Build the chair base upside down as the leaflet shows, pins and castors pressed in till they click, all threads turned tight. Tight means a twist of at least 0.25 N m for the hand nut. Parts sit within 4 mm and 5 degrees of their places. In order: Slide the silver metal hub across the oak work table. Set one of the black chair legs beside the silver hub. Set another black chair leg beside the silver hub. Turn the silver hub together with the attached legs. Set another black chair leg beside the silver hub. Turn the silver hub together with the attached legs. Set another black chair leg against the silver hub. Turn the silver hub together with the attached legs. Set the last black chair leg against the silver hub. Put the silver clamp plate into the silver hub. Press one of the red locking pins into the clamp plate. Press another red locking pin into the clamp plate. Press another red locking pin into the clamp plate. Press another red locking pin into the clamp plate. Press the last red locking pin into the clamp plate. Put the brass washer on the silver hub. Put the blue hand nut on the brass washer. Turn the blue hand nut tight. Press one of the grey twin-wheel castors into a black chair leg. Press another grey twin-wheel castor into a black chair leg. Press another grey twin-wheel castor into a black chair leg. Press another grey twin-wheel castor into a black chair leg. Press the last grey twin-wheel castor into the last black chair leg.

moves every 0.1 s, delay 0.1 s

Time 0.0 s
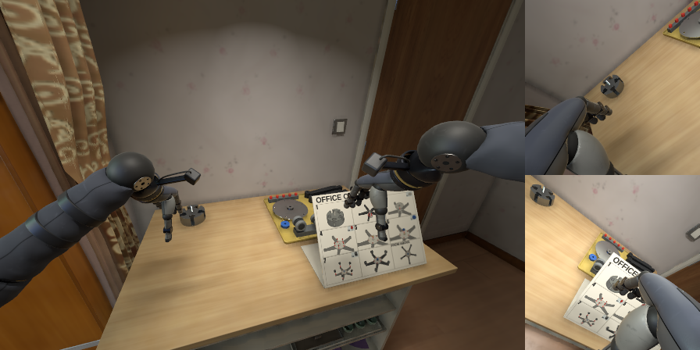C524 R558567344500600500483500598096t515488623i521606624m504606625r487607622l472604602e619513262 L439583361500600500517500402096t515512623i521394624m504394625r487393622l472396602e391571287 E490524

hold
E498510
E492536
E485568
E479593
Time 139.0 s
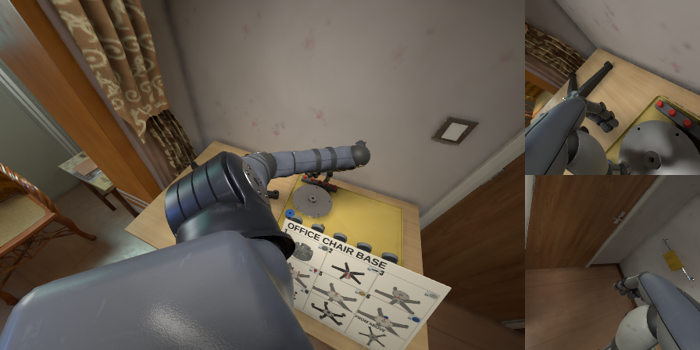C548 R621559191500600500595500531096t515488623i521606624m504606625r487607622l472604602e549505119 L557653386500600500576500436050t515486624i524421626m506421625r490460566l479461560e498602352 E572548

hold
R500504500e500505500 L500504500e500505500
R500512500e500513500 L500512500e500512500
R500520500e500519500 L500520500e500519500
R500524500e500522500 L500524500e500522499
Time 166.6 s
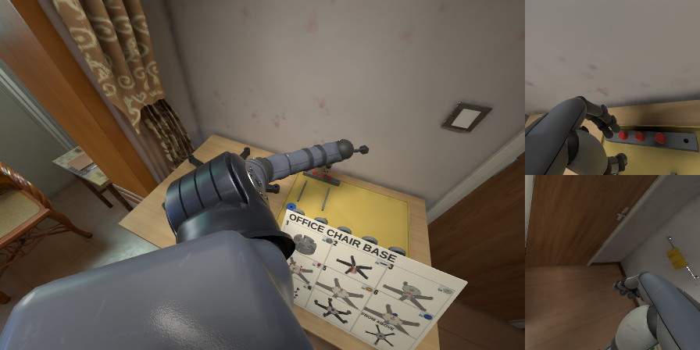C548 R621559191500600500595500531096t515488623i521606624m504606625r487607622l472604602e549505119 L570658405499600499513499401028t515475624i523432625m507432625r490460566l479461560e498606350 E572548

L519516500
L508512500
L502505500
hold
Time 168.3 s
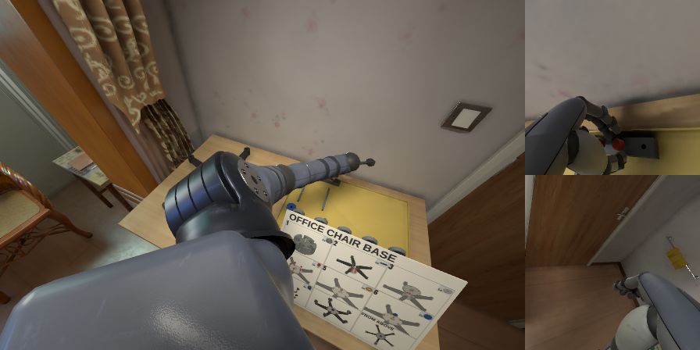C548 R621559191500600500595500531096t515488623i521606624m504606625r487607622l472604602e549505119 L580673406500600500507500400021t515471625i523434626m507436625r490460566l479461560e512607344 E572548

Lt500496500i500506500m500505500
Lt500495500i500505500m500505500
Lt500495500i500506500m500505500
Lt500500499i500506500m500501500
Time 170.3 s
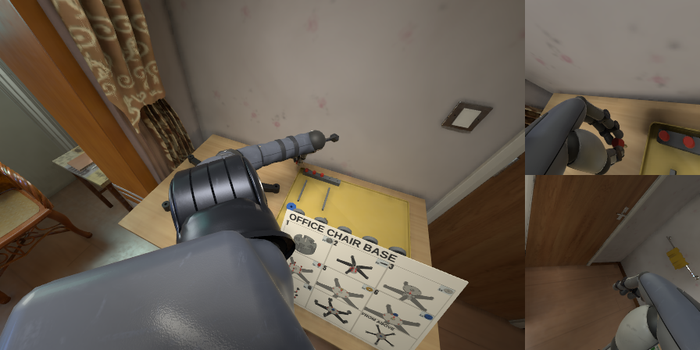C548 R621559191500600500595500531096t515488623i521606624m504606625r487607622l472604602e549505119 L534655413500600500537500407007t515464624i524443625m506442625r490458557l478459552e467599353 E572548

L436500489500485500500r499499499l500499499
L437500487499486501500
L438501484499486501500
L438501482500486501500e460499474
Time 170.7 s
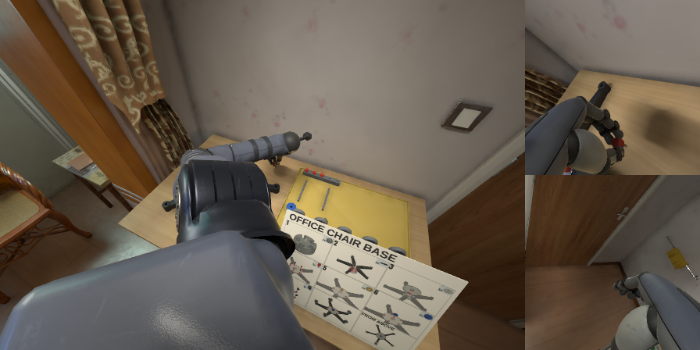C548 R621559191500600500595500531096t515488623i521606624m504606625r487607622l472604602e549505119 L510654409501600500553500415007t515464624i524443625m506442625r490458556l478458551e453596349 E572548

L439501478500486501500e461499470
L442500474500487501500e463500465
L444501468500487500500e465500461
L446501464499488500500e467499458
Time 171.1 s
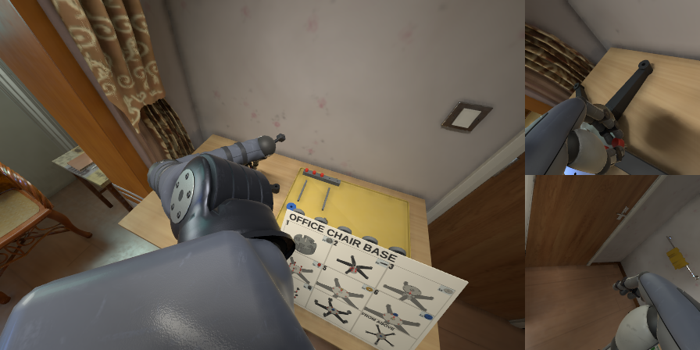C548 R621559191500600500595500531096t515488623i521606624m504606625r487607622l472604602e549505119 L481654399500600500571500429007t515464624i524443625m506442625r490458556l478458551e432596331 E572548

L450503464499489501500e471498458
L455506467500490501500e479504455
L464511474500493501500e489510458
L477517483500496500500
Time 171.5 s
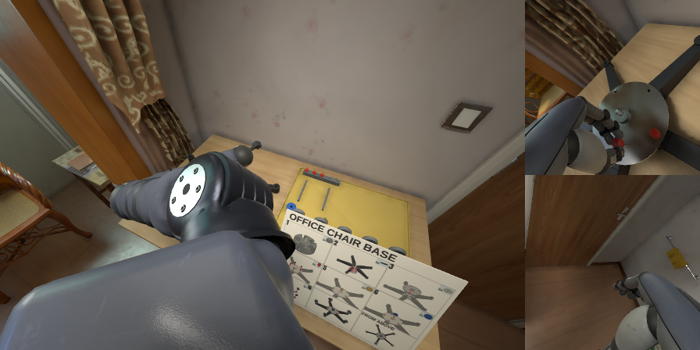C548 R621559191500600500595500531096t515488623i521606624m504606625r487607622l472604602e549505119 L463656386500600500580500440007t515464624i524443625m506442625r490458556l478458551e423596317 E572548

L489515491500498500500
L496508497
hold
hold
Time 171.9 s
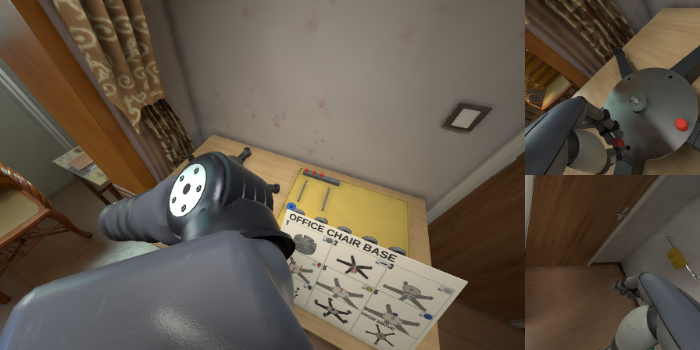C548 R621559191500600500595500531096t515488623i521606624m504606625r487607622l472604602e549505119 L456661381500600500582500443007t515464624i524443625m506442625r490458556l478458551e421599308 E572548

hold
L502501500497500502500
L503502500494500503500
L502503501495500502500
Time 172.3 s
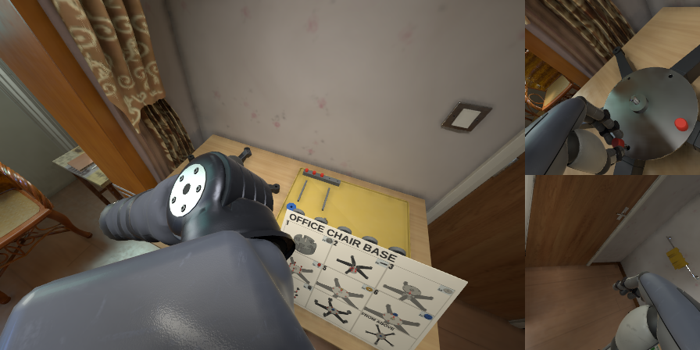C548 R621559191500600500595500531096t515488623i521606624m504606625r487607622l472604602e549505119 L456661381499600499582500443007t515464624i524443625m506442625r490458556l478458551e422599310 E572548

L500504501
L499503499
L499502498
L499501499
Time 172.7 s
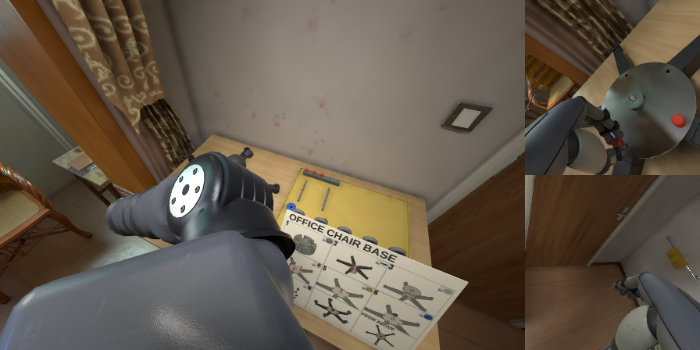C548 R621559191500600500595500531096t515488623i521606624m504606625r487607622l472604602e549505118 L456663380497600494582499443007t515464624i524443625m506442625r490458556l478458551e423600311 E572548

L499501500
L499503500
L500504500
hold
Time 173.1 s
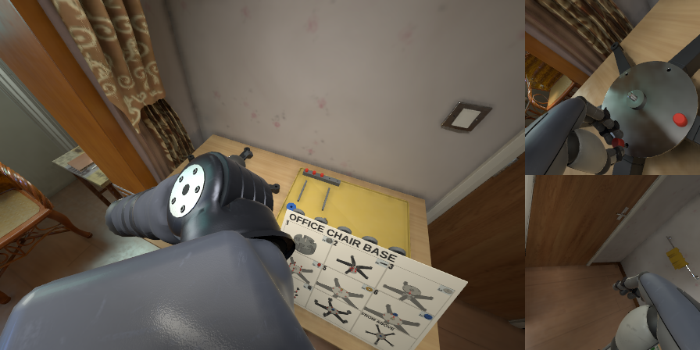C548 R621559191500600500595500531096t515488623i521606624m504606625r487607622l472604602e549505119 L456663380497600494582499443007t515464624i524443625m506442625r490458556l478458551e423600311 E572548

hold
hold
hold
L500506500t503475490i497513495m499513493l500500501
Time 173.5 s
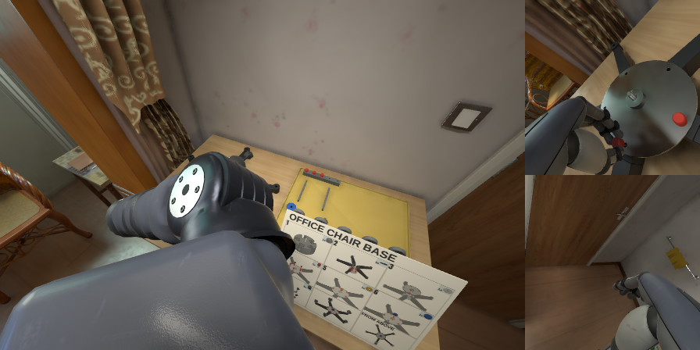C548 R621559191500600500595500531096t515488623i521606624m504606625r487607622l472604602e549505119 L456664381497600494582499443007t515464624i524443625m506442625r490458556l478458551e423600311 E572548

L500510500500501500500t504471487i496516494m499516492
L500514500m499516492r500499500
L500515500t504471486l501500500
L501513500m498515492
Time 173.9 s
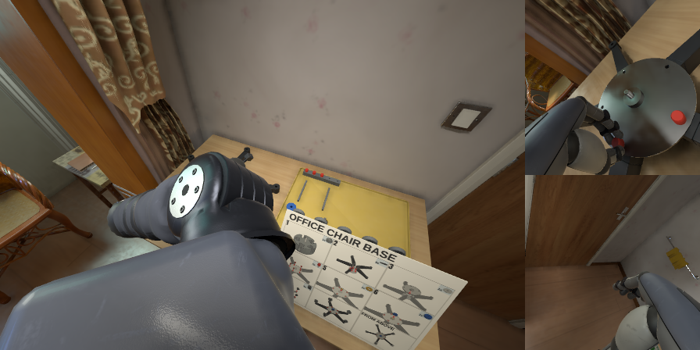C548 R621559191500600500595500531096t515488623i521606624m504606625r487607622l472604602e549505119 L456666381497600495582500443006t515464624i524443625m507443625r490457556l478458551e424601311 E572548

hold
L501503500
L501498500e497496501
L500498500
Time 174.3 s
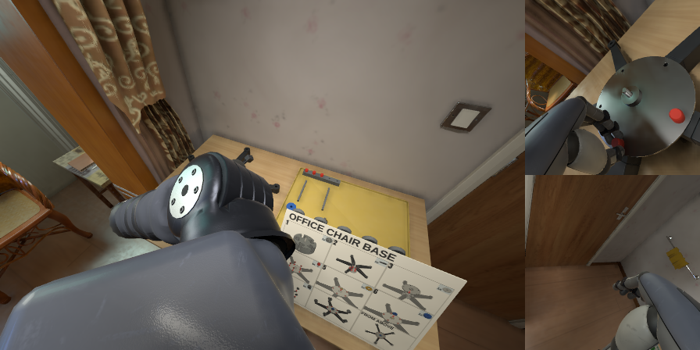C548 R621559191500600500595500531096t515488623i521606624m504606625r487607622l472604602e549505119 L456667381497600495582500443006t515464624i523443625m507442625r490457556l478458551e424602311 E572548

hold
hold
Lt502477491i498512495m498511494
Lt501492498i499504499m499504499
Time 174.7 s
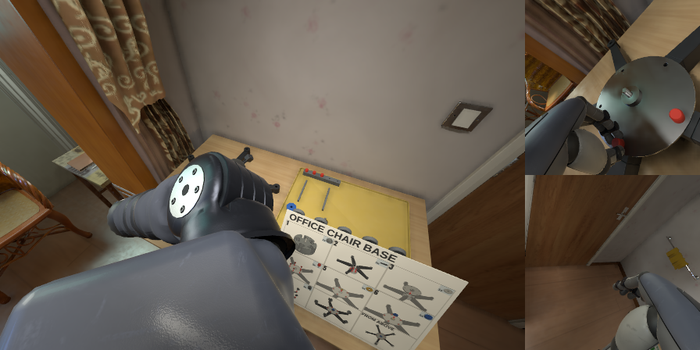C548 R621559191500600500595500531096t515488623i521606624m504606625r487607622l472604602e549505119 L456667380497600494582499443007t515464624i523443626m507442625r490457556l478458551e424601311 E572548

Lt500501500i500499500m500499500
Lt501502500i500498500m501497500
Lt500503500i500497500m501496500
Lt500504500i499496500m501496500
Lt500508500i500490500m500491500r500502503l501502503
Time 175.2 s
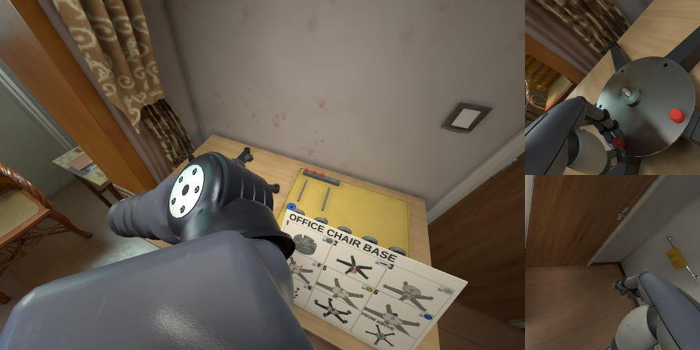C548 R621559191500600500595500531096t515488623i521606624m504606625r487607622l472604602e549505119 L456667381497600494582499443013t515467624i524440626m507439626r490457556l478458551e424601311 E572548

Lr500501503l500501503
Li500495500m499495500r500502507l501502505
Lm499499500r500500504l500501503
L501497500r500500504
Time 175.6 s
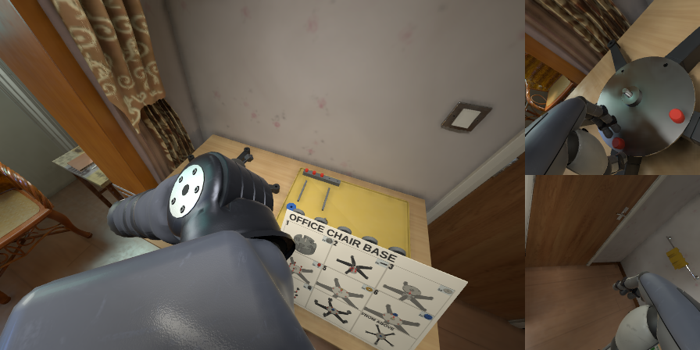C548 R621559191500600500595500531096t515488623i521606624m504606625r487607622l472604602e549505119 L456667380497600494582499443028t515474624i524431626m507431626r490459561l479460555e424601311 E572548

L506486501500501500500r500500502l500500502
L513476504500502500500r500500502
L531477508500505500500r500500502
L548485512500509499500l500500502e517504531
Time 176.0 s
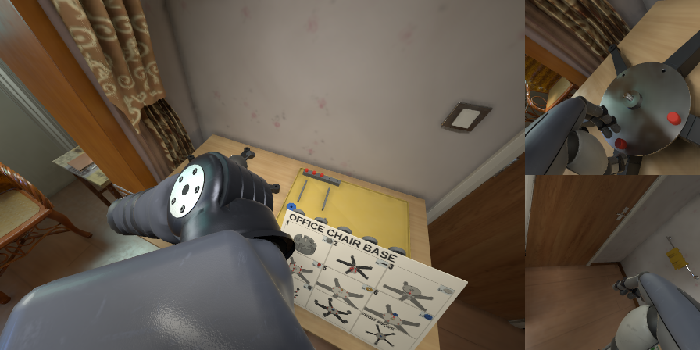C548 R621559191500600500595500531096t515488623i521606624m504606625r487607622l472604602e549505119 L460660382497600495581499441028t515475624i523431626m506431626r490459564l478460558e425600315 E572548

L557492515500512499500r500501501e523504537
L559497516500512500500r500501501e528506537
L559499516501513500500l501501501e532506534
L558499515501514499500e533504532
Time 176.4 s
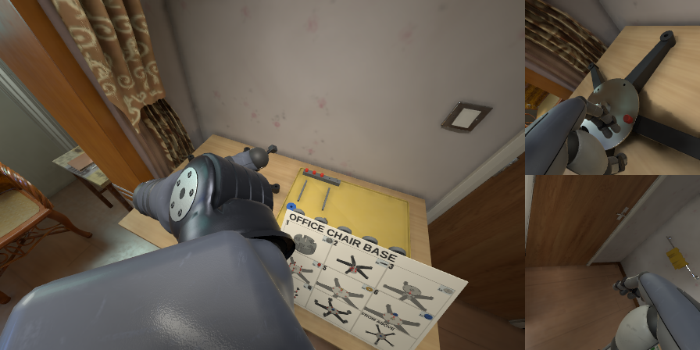C548 R621559191500600500595500531096t515488623i521606624m504606625r487607622l472604602e549505119 L481657387497600495571499430028t515475624i523431626m506431626r490459566l478460559e433602327 E572548

L558499514501514499500e534503530
L559500515501514499500e536503528
L559500515501515498500e537502525
L559500515500515498500e538502521
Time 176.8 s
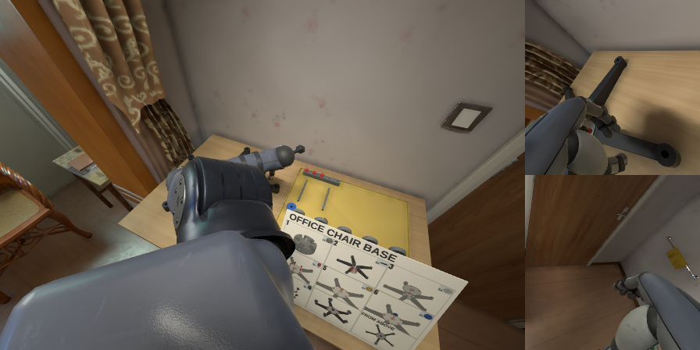C548 R621559191500600500595500531096t515488623i521606624m504606625r487607622l472604602e549505119 L506657393496600497555500417028t515475624i523431626m506431626r490460566l479461560e448603340 E572548

L558500515500515498500e540503518
L558500515501515498500e542503515
L558500515501514498500
L559500515501514498500
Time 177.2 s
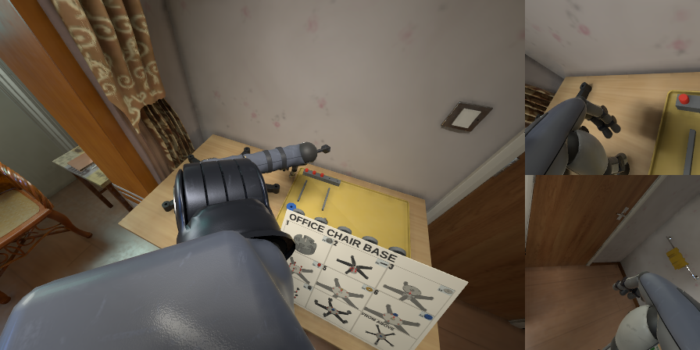C548 R621559191500600500595500531096t515488623i521606624m504606625r487607622l472604602e549505119 L531657400498600499536500407028t515475624i523431626m506431626r490460566l479461560e465604348 E572548

L559501514500513499500
L558503514500512499500
L554505513501511498500
L547509510501509498500
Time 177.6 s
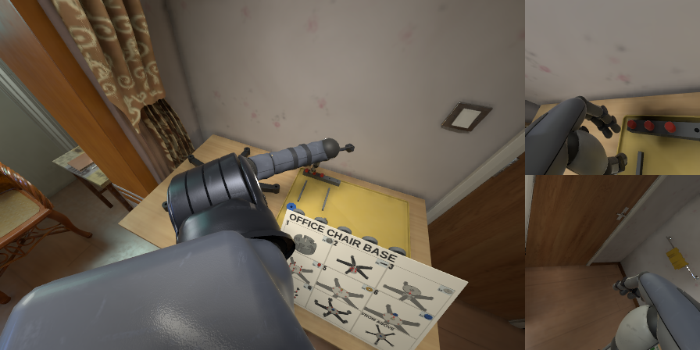C548 R621559191500600500595500531096t515488623i521606624m504606625r487607622l472604602e549505119 L556657406498600499518500402028t515475624i523431626m506431626r490460566l479461560e486606350 E572548

L533514507501506499500
L519517503500503499500
L508512501
L502505499500501499500
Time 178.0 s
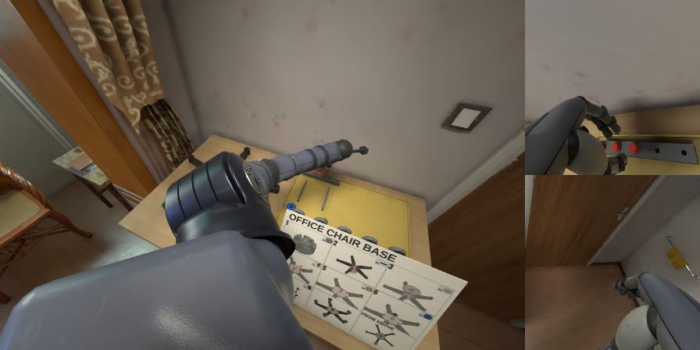C548 R621559191500600500595500531096t515488623i521606624m504606625r487607622l472604602e549505119 L571662410499600500508500400028t515475624i523431626m506431626r490460566l479461560e501606348 E572548

hold
hold
L500511500
L500521500
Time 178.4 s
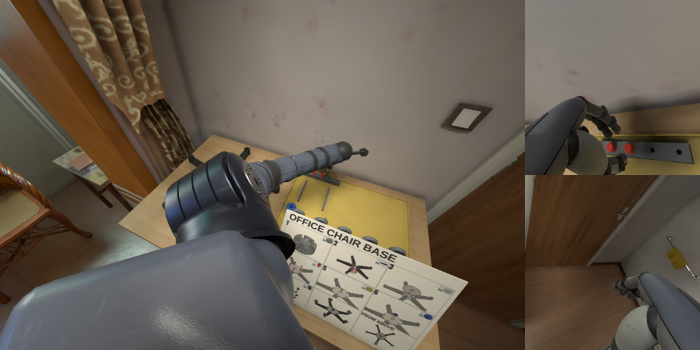C548 R621559191500600500595500531096t515488623i521606624m504606625r487607622l472604602e549505119 L572664410500600500507500400028t515475624i523431626m506431626r490460566l479461560e502607348 E572548

L500523499
L500517500
L500509500
hold
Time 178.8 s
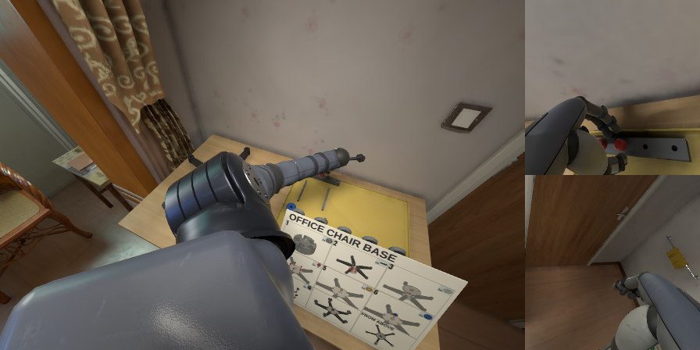C548 R621559191500600500595500531096t515488623i521606624m504606625r487607622l472604602e549505119 L571672410500600500508500400028t515475624i523431626m506431626r490460566l479461560e504608345 E572548

hold
Lt500496500i500506500m500505500
hold
Lt500496500i500507499m500506499
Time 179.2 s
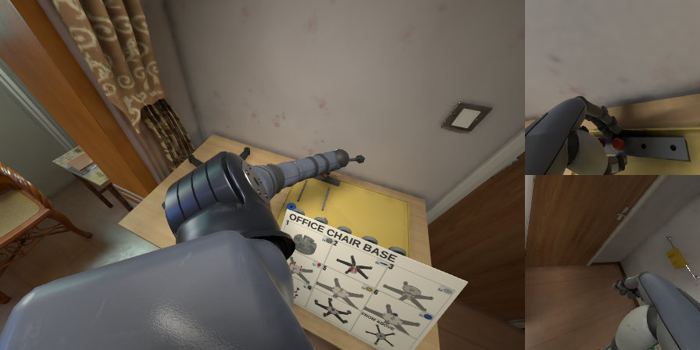C548 R621559191500600500595500531096t515488623i521606624m504606625r487607622l472604602e549505119 L572673410500600500507500400024t515473624i523434626m506434626r490460566l479461560e504608346 E572548

Lt500496500i500507499m500506499
Lt500496500i500506500m500505500
Lt500496500m500504500
Lt500496500i500505500m500504500
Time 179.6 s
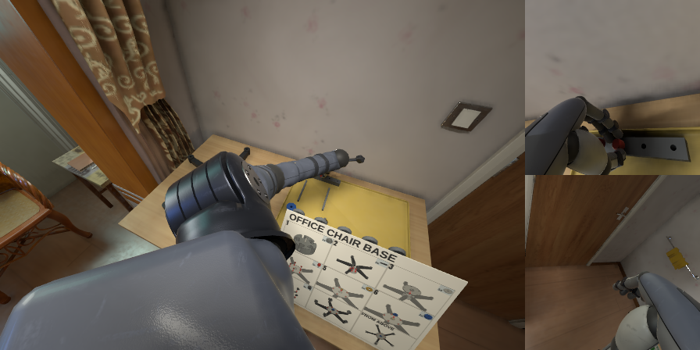C548 R621559191500600500595500531096t515488623i521606624m504606625r487607622l472604602e549505119 L572673410500600500507500400012t515469624i523442626m506440625r490460566l479461560e504608346 E572548

Lt500501500i500501499m500505500
hold
Lt500494498i500504499m500501499l500500499
Lt501486497i499506499m500502498r500500497l500500498
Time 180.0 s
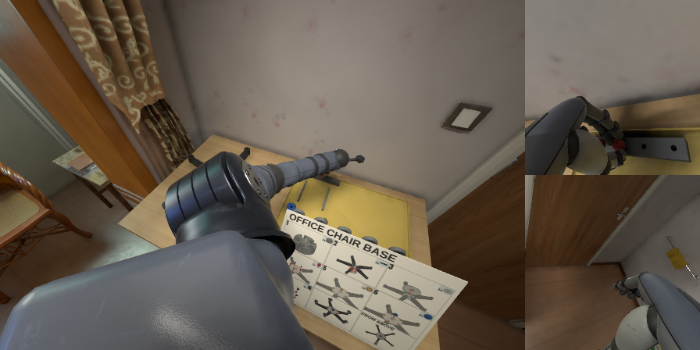C548 R621559191500600500595500531096t515488623i521606624m504606625r487607622l472604602e549505119 L572672410500600500507500400011t515470625i524443625m506444626r490460566l479461560e504608346 E572548

Lt501485496i499507498m500503498l501500497
L500498500m500505497r500500497
L499485500i498508497m500506497r500500497l501499497
L496471501500499500500r500500497e486493509
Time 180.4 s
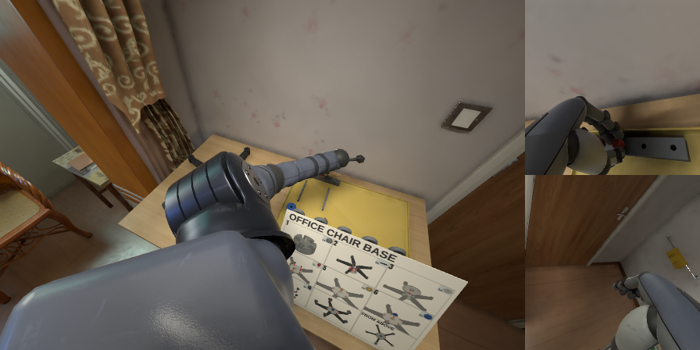C548 R621559191500600500595500531096t515488623i521606624m504606625r487607622l472604602e549505119 L572672410500600500507500400007t515466624i524444626m506443625r490460563l479461557e504608346 E572548

L479463502500497500500r500500497l500500498
L460463503500495500500t502487496i498509497m499506497r500500497l500500498
L445474504500493500500t502485495m499507497l500500498
L437486505500492500500t502483494i498510496m499508496r500499497l500499498
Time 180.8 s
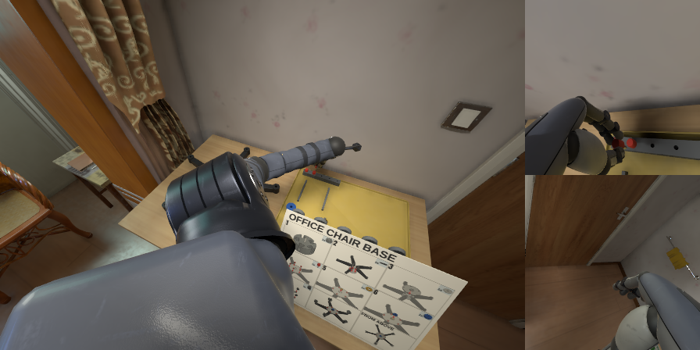C548 R621559191500600500595500531096t515488623i521606624m504606625r487607622l472604602e549505119 L560657411500600501513501401007t515466624i524444626m506443625r490460559l479461554e492606350 E572548

L434495505499492500500l500499498
L434498505499491500500e445483502
L433499505499490500500r500499499l500499499
L433499505500490501500
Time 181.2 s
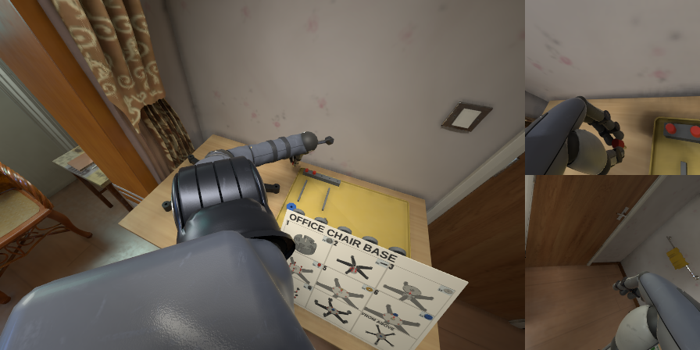C548 R621559191500600500595500531096t515488623i521606624m504606625r487607622l472604602e549505119 L533655413501600500525500403007t515466624i524444625m506443625r490459557l478460552e469600352 E572548

L433500505500490501500
L434500504500490500500t503484495r499499499l500499499
L434500505500490500500
L433500505500490501500
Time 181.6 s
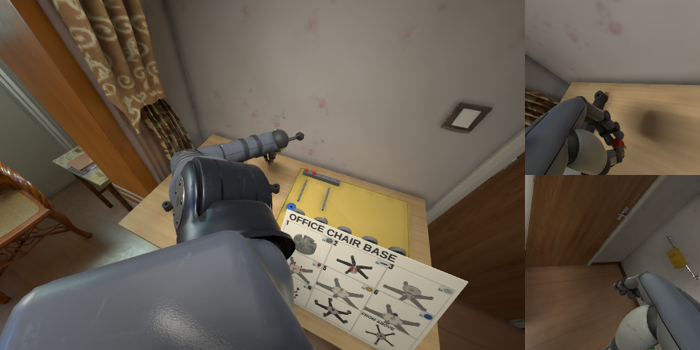C548 R621559191500600500595500531096t515488623i521606624m504606625r487607622l472604602e549505119 L504654415501600500539500408007t515466624i524444625m506443625r490458556l478458551e449596347 E572548

L433501505500490501500e470495479
L435502505500491501500e473494479
L439504504500492501500e477496480
L445508503500493501500e482498482
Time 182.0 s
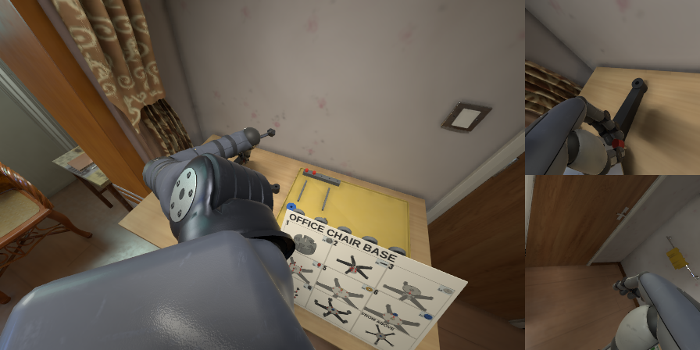C548 R621559191500600500595500531096t515488623i521606624m504606625r487607622l472604602e549505119 L476655417500600500551500414007t515466624i524444625m506443624r490458556l478458551e436594338 E572548

L461514503
L477517502500498500500
L490512501
hold
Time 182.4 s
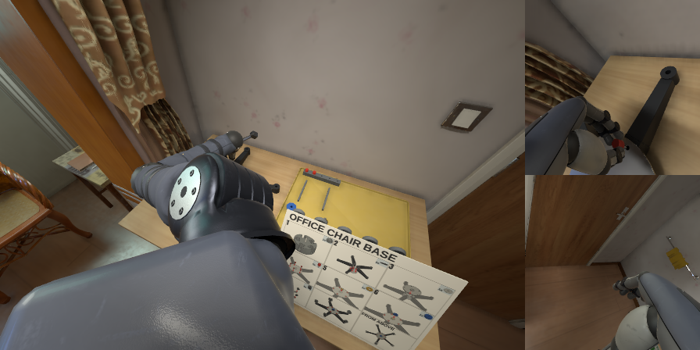C548 R621559191500600500595500531096t515488623i521606624m504606625r487607622l472604602e549505119 L461661418500600500556499417007t515466624i524444625m506443624r490458556l478458551e431594332 E572548

hold
hold
L501501499500499501500
L501502499500499502500
L501503500
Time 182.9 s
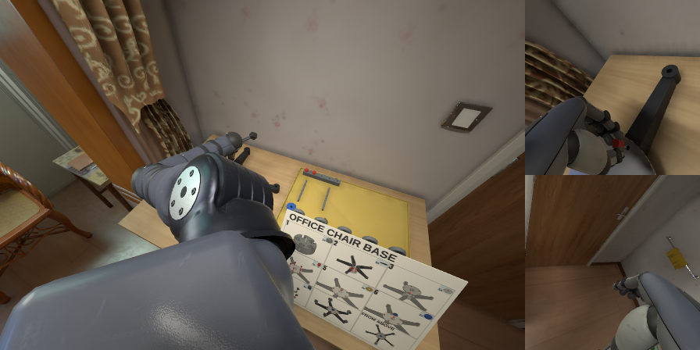C548 R621559191500600500595500531096t515488623i521606624m504606625r487607622l472604602e549505119 L461661418499600500556500417007t515466624i524444625m506443624r490458556l478458551e431595332 E572548

L500504500
L500505500
L500506500
L500504500
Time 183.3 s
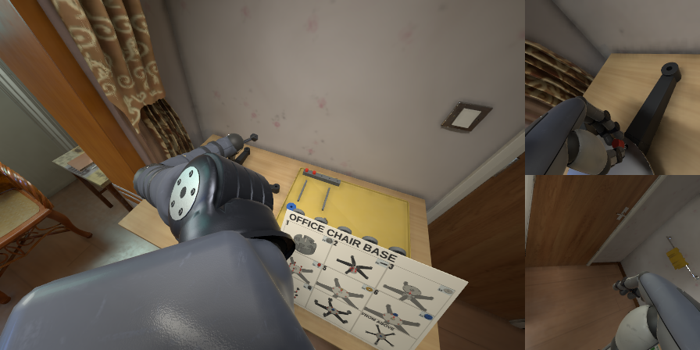C548 R621559191500600500595500531096t515488623i521606624m504606625r487607622l472604602e549505119 L461663418498600500557501418007t515466624i524444625m506443624r490458556l478458551e432595332 E572548

Lt503483494i497510496m500507497r500499500
hold
hold
L499506500t504475490i497514494m500510495
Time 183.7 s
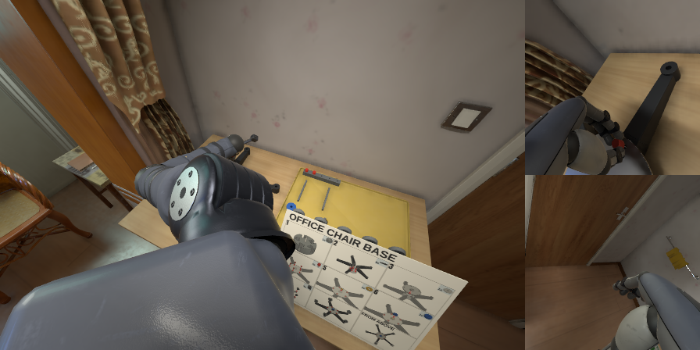C548 R621559191500600500595500531096t515488623i521606624m504606625r487607622l472604602e549505119 L461664419498600500557501418007t515466624i524444625m506444624r490457556l478458551e432596332 E572548

L499511500499501499500t505471487i497517493m499513494
L499515500t505470487
L500516500m499514493
L499514499i494517492
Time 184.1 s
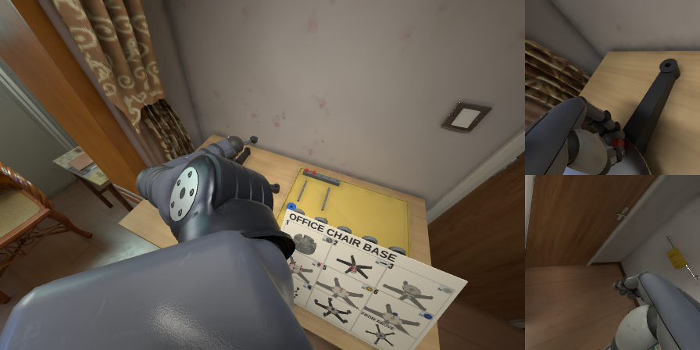C548 R621559191500600500595500531096t515488623i521606624m504606625r487607622l472604602e549505119 L461666419499600500556500417004t516464624i526445625m505444624r490457556l478458551e433596333 E572548

L499512500t503473488i494515494m500512494
L500505502
L500499501
L499498501
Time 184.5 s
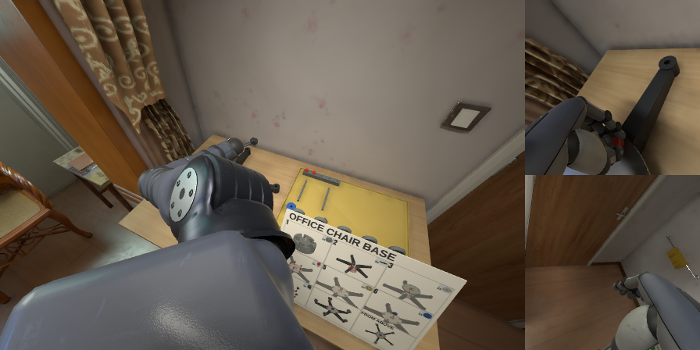C548 R621559191500600500595500531096t515488623i521606624m504606625r487607622l472604602e549505119 L461667419499600499556500417003t514464623i526445625m505445625r490457556l478458551e433597332 E572548

Lt505472487
hold
hold
L500499501t504479491i495511495m500509495
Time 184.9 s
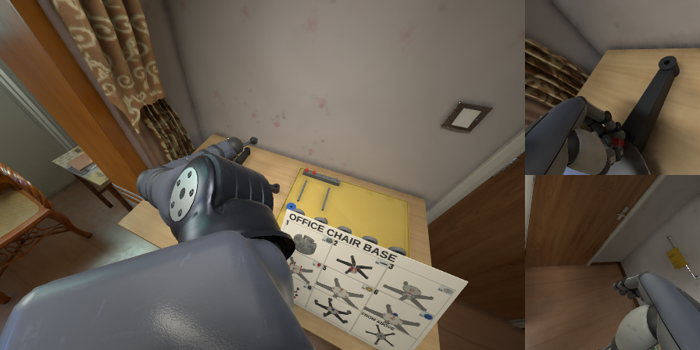C548 R621559191500600500595500531096t515488623i521606624m504606625r487607622l472604602e549505119 L461667418499600499556500417003t514463623i526445626m505445625r490457556l478458551e433597332 E572548

Lt501493498i498504499m500503499
Lt500501500i500499500m500499500
Lt500502500i501498500m500498500
Lt500502500i501497500m500497500
Lt500503500i501496500m500496500
Lt501510500i499488499m501488500r500502503l501502504
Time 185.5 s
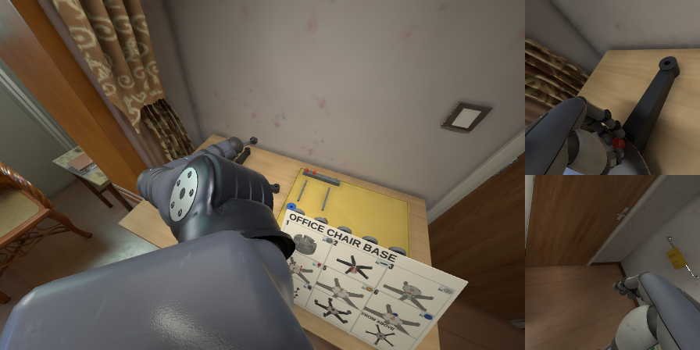C548 R621559191500600500595500531096t515488623i521606624m504606625r487607622l472604602e549505119 L461667418499600499556500417011t513468624i527441626m504441625r490457556l478458551e433597332 E572548

Lm501490500r500503504l500501503
Lt501505500i498493500m502493500r500501505l501502506
Li498498500r500500503l500501503
L501498500r500500502l500500503
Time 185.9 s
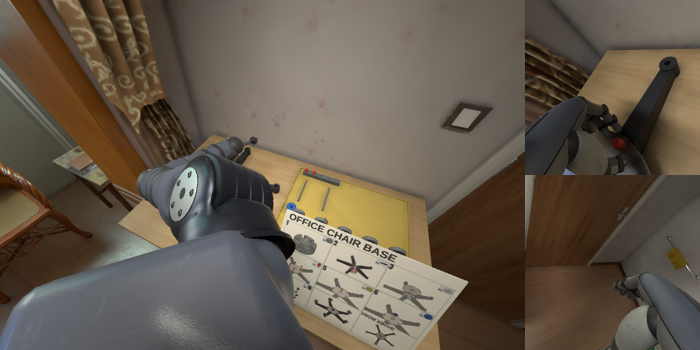C548 R621559191500600500595500531096t515488623i521606624m504606625r487607622l472604602e549505119 L461667418499600499556500417029t514476624i525431625m506432625r490459561l478460555e433597332 E572548

L507486500r500500502l500500502e497493503
L517474499500501500500r500500502e498490507
L537476498500502500500r500500502e507495513
L554485498500503500500r500500502l501500501e518501519
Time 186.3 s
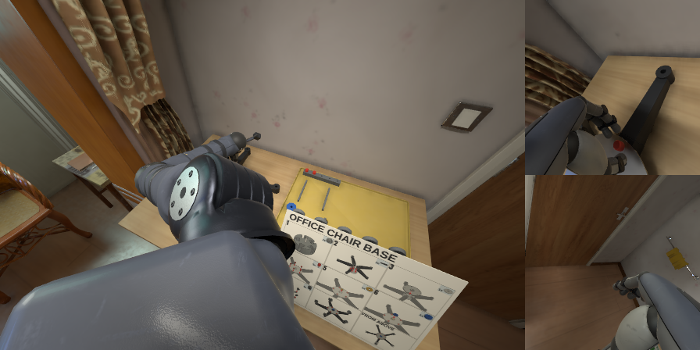C548 R621559191500600500595500531096t515488623i521606624m504606625r487607622l472604602e549505119 L466660418499600499555500417028t515475624i524432625m506432625r490459563l478460558e432595333 E572548

L564493498500504500500r500500502e527504523
L566497498500505500500l501500501e531504524
L566499498500505500500e535505524
L565499498500505499500l500501501e538506522
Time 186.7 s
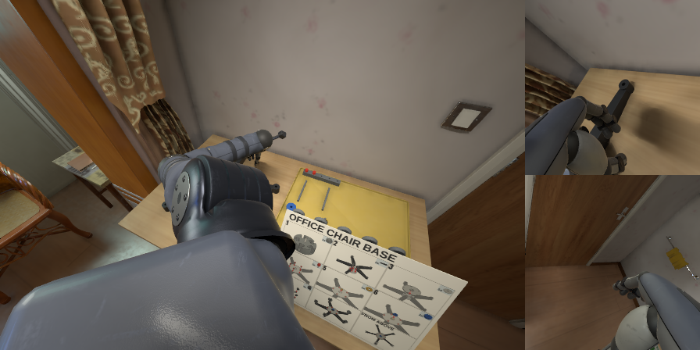C548 R621559191500600500595500531096t515488623i521606624m504606625r487607622l472604602e549505118 L497657417499600500549501413028t515475624i524432625m506432625r490459565l479460559e446596345 E572548

L565499498500506499500r500501501e541507519
L565500497500506499500e545509516
L565500497500505500500
L565500498500505499500
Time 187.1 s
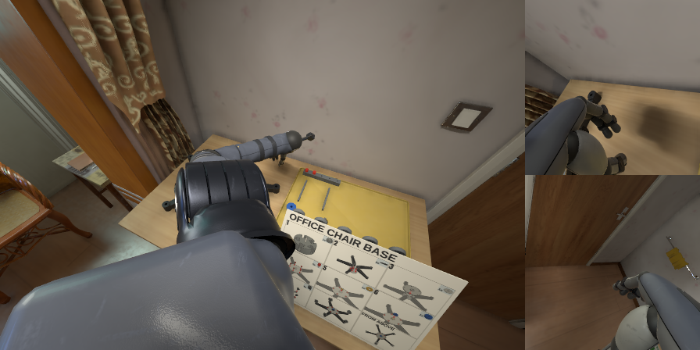C548 R621559191500600500595500531096t515488623i521606624m504606625r487607622l472604602e549505119 L521657416499600500543500410028t515475624i524432625m506432625r490460566l479461560e460599351 E572548

L565500498500505499500
L565501497500505499500
L561504497500505499500
L554507498500504499500
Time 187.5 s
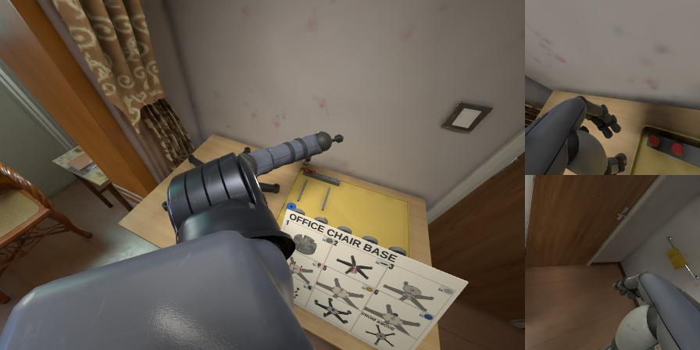C548 R621559191500600500595500531096t515488623i521606624m504606625r487607622l472604602e549505119 L548658415499600500536500407028t515475624i524432625m506432625r490460566l479461560e484604352 E572548

L539512498
L523516498501501500500
L509512499
hold
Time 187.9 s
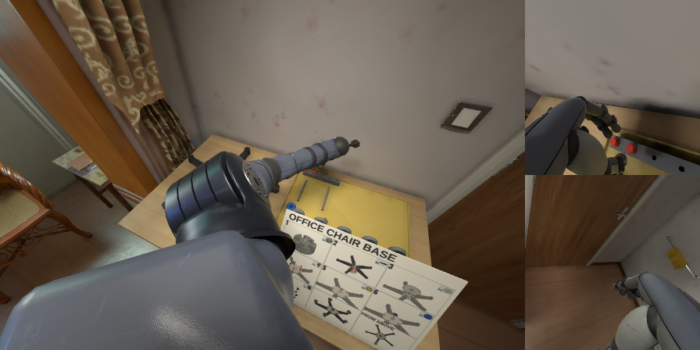C548 R621559191500600500595500531096t515488623i521606624m504606625r487607622l472604602e549505119 L563663414499600500533500406028t515475624i524432625m506432625r490460566l479461560e501605349 E572548

L499500501500500499500
hold
L499502500
L499511500
